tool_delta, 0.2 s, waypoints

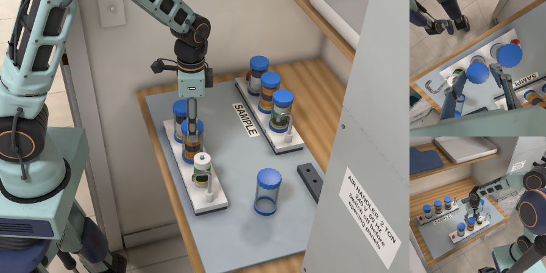R -26 828 932, 0 100 0, -4 0 100, 68. Base. Camera 989, 0 68 73, 100 -1 0

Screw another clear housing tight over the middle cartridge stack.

R500500499500500445500 B500500500
